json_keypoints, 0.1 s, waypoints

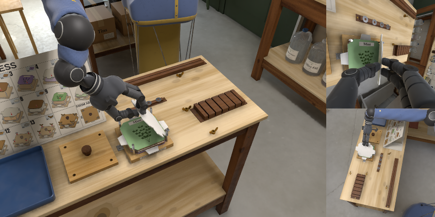R 951 -263 1016, -17 60 -78, -23 75 62, 0, tips 0 -11 176, 15 10 177, -15 9 178. Base. Camera 1572 -300 1626, -70 14 -70, 20 98 0
{"arm": {"points": [971.4, -335.0, 1109.7, 953.3, -270.8, 1009.5, 948.6, -255.8, 1021.9], "thumb": [0.0, -11.0, 176.1], "index": [15.2, 9.6, 177.3], "middle": [-15.2, 8.9, 177.9]}, "base": [0.0, 0.0, 0.000]}

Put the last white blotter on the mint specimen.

{"arm": {"points": [971.1, -335.5, 1110.6, 953.1, -271.6, 1010.1, 948.3, -256.0, 1023.1], "thumb": [0.0, -12.0, 176.1], "index": [15.2, 10.6, 177.4], "middle": [-15.2, 10.0, 177.9]}, "base": [-0.2, 0.6, -0.001]}
